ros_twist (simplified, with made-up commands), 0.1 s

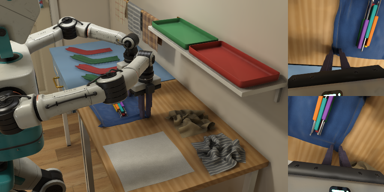R 559 -67 793, 1 1 -100, 98 20 1, 21. L 574 129 793, 0 0 -100, -98 -21 0, 23. Base. Camera 96 -1138 1554, 34 80 -50, 92 -39 0

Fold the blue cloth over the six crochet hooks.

right_twist: {linear: {x: -0.011, y: -0.002, z: 0.000}, angular: {x: -0.05, y: -0.01, z: -0.01}}
right_gripper: {position: 0.018}
left_twist: {linear: {x: -0.017, y: 0.001, z: 0.000}, angular: {x: 0.03, y: 0.04, z: -0.01}}
left_gripper: {position: 0.019}
cmd_vel: {linear: {x: 0.000, y: 0.000}, angular: {z: 0.00}}
